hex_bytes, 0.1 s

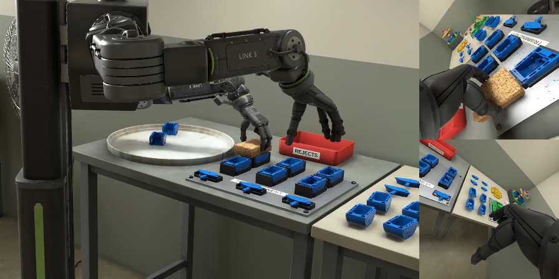R 208 301 1107, 1 100 0, 87 -1 49, 81, tips 13 -10 103, 18 89 104, 3 90 105, -11 90 102, -24 88 86. L 152 490 1697, 1 100 -1, -80 1 60, 55, tips 11 -5 104, 19 -73 106, 5 -73 105, -9 -36 47, -18 -35 43. Base. Camera 553, 1 27 96, 100 -4 0

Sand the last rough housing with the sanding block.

7FD8068038008008000008008008008008008008008008008008008008008008007FA7728058008008007FD800800800800800800800800800800800800800800800800800800
